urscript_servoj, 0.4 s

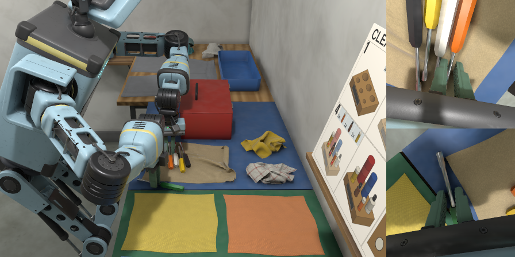R joints 96 54 -89 135 -112 87 100, 347 -205 16, 1 0 -100, 32 95 0, 16. L joints 118 9 -108 107 -95 72 15, 382 -18 19, -1 -1 -100, -99 -10 1, 12. Torso joints 383. Base. Camera 473 -1208 769, 0 87 -48, 100 0 0
servoj([1.6832, 0.9422, -1.5609, 2.3566, -1.9566, 1.5165, 1.7463]) # right
rq_move(219) # right
servoj([2.0627, 0.1570, -1.8913, 1.8687, -1.6662, 1.2594, 0.2561]) # left
rq_move(227) # left
set_torso([0.383])
set_base([0.000, 0.000, 0.0000])

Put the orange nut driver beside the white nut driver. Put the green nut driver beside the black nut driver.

rq_move(255) # right
rq_move(241) # left
